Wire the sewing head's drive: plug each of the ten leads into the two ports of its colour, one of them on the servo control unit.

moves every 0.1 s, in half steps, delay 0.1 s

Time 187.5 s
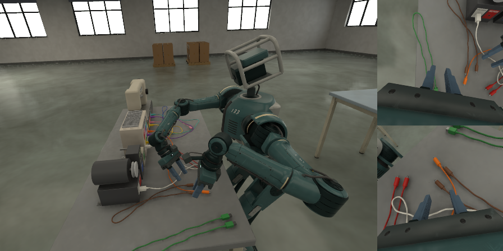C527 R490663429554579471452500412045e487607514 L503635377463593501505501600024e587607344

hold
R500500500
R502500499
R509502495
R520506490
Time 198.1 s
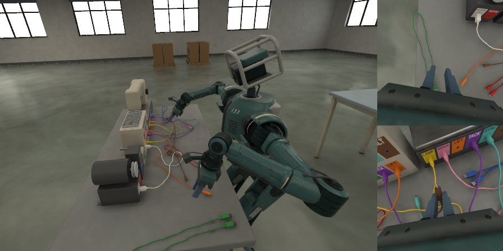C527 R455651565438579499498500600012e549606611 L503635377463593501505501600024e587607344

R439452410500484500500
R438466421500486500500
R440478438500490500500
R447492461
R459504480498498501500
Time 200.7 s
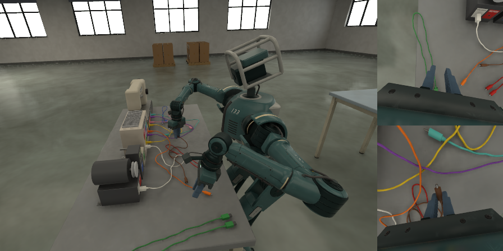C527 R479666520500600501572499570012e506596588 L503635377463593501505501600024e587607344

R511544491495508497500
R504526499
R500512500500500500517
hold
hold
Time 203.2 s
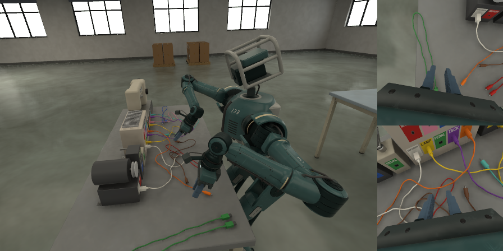C527 R475652501439579504506500600029e495584568 L503635377463593501505501600024e587607344

R495496488
R499498496
hold
hold
hold
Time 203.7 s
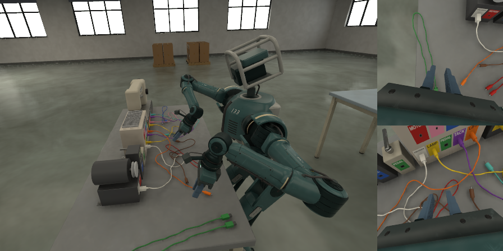C527 R474652499438579504506500600029e495584567 L503635377463593501505501600024e587607344

hold
B498498500
B494493500
B487485500
B481477500
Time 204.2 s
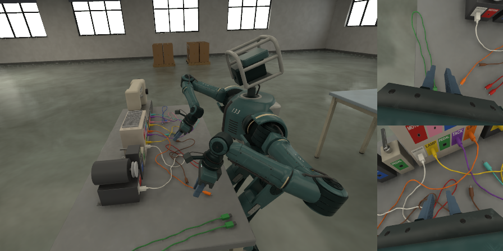C527 R476652502439579504506500600029e497584571 L505635380463593501505500600024e590607348

B478472500
B477471500
B478473500
B482478500
B488485500
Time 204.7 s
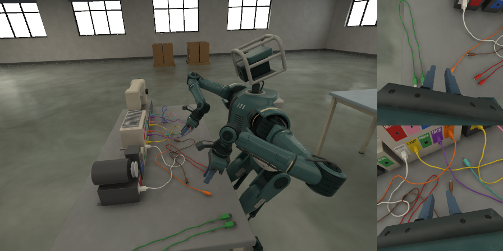C527 R486652518438579504506500600029e505584584 L515635395463593501505501600024e598607361

hold
hold
hold
hold
hold
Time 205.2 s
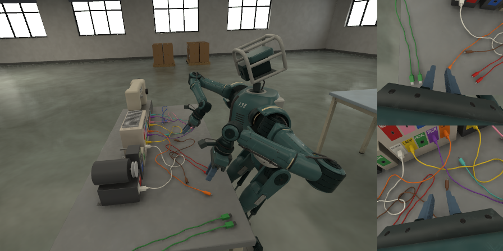C527 R487652520439579504506500600029e508584588 L516635398463593501505501600024e600607365

hold
hold
hold
hold
R500530497
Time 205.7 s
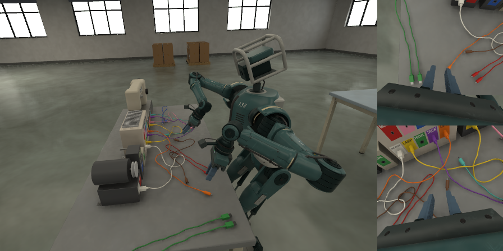C527 R487652520439579504506500600029e508584588 L516635398463593501505501600024e600607365

R499556496500498500500
R499552498
R500532500
R502518499
R502510499
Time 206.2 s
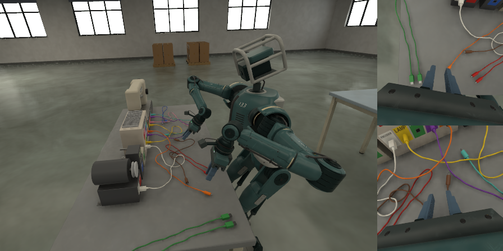C527 R487662520438579503505500600029e505591586 L516635398463593501505501600024e600607365

R500504500
hold
hold
hold
hold
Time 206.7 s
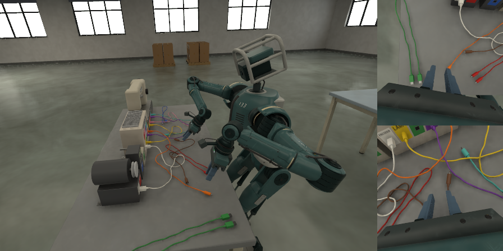C527 R487663520439579503505500600029e505591586 L516635398463593501505501600024e600607365

R493500504500502500500
R487502509500506500500
R479504516500514500500e501496502
R473504521500522500500
R470506521500528500500
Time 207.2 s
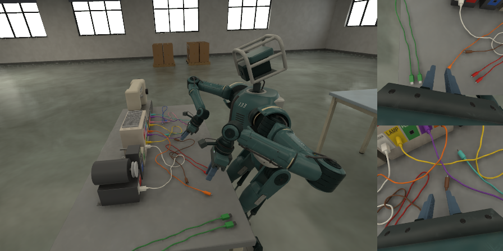C527 R484663522439579508513500599029e505591586 L516635398463593501505501600024e600607365

R472510522500528500500
R472514522500526500500
R473518521500524500500
R481524514500514500500
R488526508501506502500
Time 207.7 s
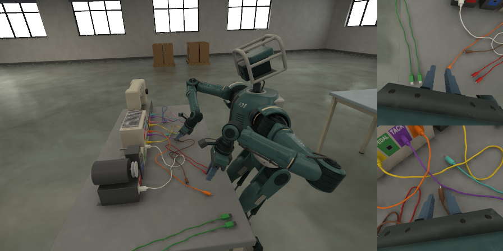C527 R476668528443579522537500593029e504595585 L516635398463593501505501600024e600607365

R495518504
R498510501500500500471
hold
hold
hold
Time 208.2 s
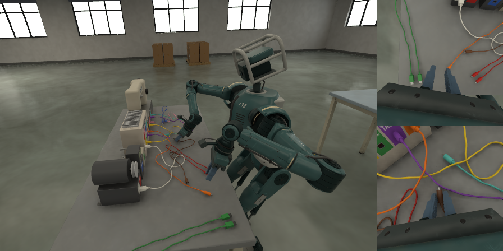C527 R475671529443579523537500593013e503597585 L516635398463593501505501600024e600607365

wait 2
R500498500
R500490500
R497476500500498500500e504480505
R487446506500492500500e516462521
R471420518500486500500e531452547
